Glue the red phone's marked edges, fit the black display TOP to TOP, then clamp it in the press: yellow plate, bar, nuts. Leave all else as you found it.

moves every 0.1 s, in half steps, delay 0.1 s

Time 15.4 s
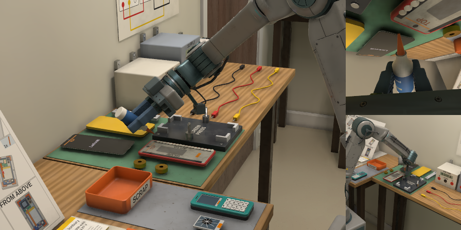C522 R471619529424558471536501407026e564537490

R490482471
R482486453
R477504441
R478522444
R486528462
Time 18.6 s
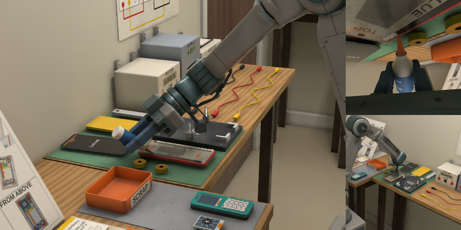C522 R472624512424558471536501407026e568534484

R530500486
R530500486
R530500486
R532500487
R532500487
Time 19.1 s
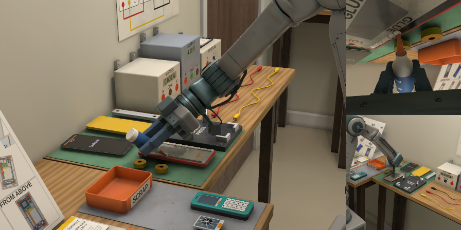C522 R480624509424558471536501407026e573532481

R532500487
R530500486
R530500486
R530500486
R530500486
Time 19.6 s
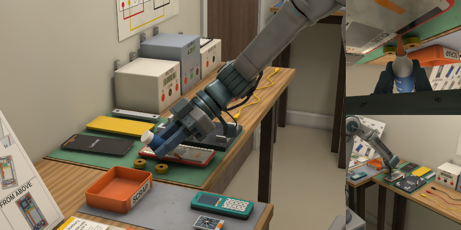C522 R488624505424558471536501407026e579531477

R530502486
R530502486
R530502486
R525500489
R518496492
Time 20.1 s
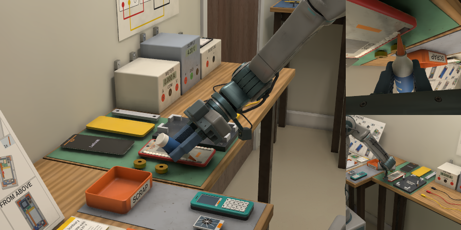C522 R496624502424558471536501407026e585529473

R509484496
R502474498
R500466500
R500466500
R500476502
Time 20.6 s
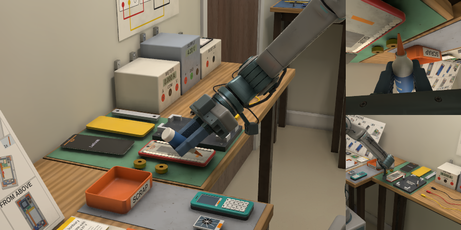C522 R498620500424558471536501407026e590529469

hold
hold
R500500500
R500500498496502499500
R500502498484508496500
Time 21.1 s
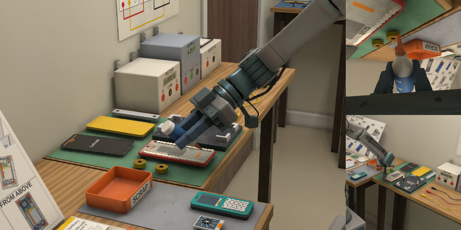C522 R498617501424558471536500407026e591529468

R503502497469516491500
R503504495444526483500
R504504493423534476500
R504506493411538469500
R506506491406538462500
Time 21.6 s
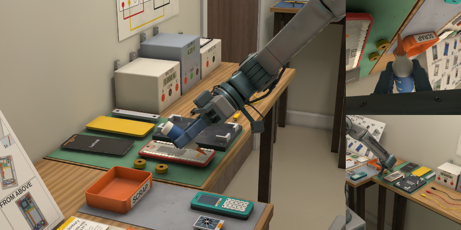C522 R499618499424553462513455412026e588529471

R507506489405538458500
R506506491406536454500
R506506491407534450500
R506508491407532448500
R507506489408530444500
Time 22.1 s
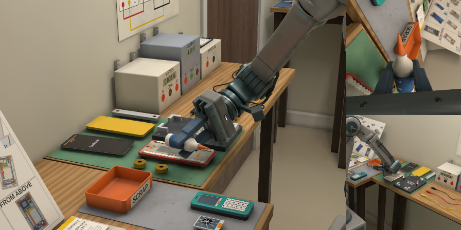C522 R500619497428543445462410479026e580531479

R506506491409526440500
R508506492412522437500
R508506492414520435500
R506506491420518436500
R506510493428514440500
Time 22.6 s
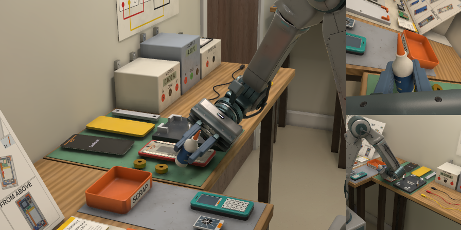C522 R502621494435531430425456550026e571534488

R505514495447510453500
R503516497468506470500
R500512498487502487500
R500508500
hold
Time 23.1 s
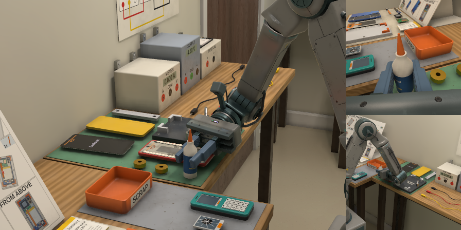C522 R503624493439525425422499563026e565538494

hold
R500500500500500500533
hold
hold
hold
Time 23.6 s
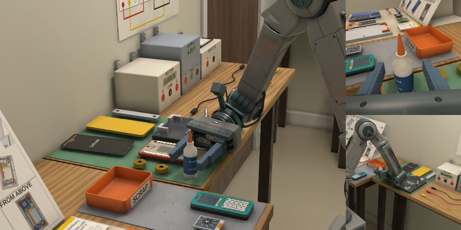C522 R503625493439525425422499563059e565538494

hold
hold
R506496508
R514488518502500500530
R522476530508498502500
R526468537519496506500
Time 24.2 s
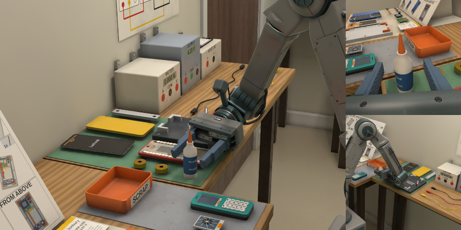C522 R505623496439525425422498563079e566538494

R519464533542488512500
R509464525566478517500
R499464514584466519500
R495464513588456520500
R493464513589448516500
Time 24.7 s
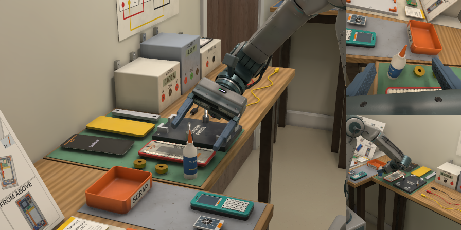C522 R508614503447555435415460535089e577532483

R493464515586442511500
R494462515581434506500
R496462518576430501500
R496462518567428495500
R496462516558430491500
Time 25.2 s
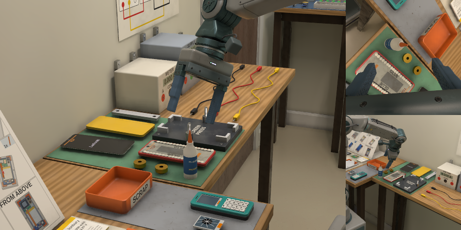C522 R506603507475592469426461445089e587529470

R497472512542446489500
R498482508527466492500
R501492504513484497500
hold
hold
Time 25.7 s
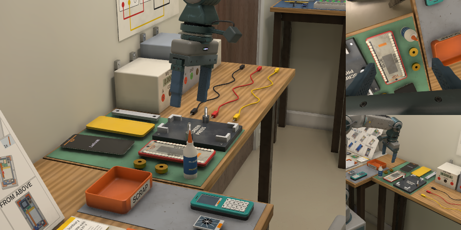C522 R506598509486598485444480419089e586529469

hold
R486510507500498498500
R468520515502494498500
R439538531507490497500
R420550543509486496500
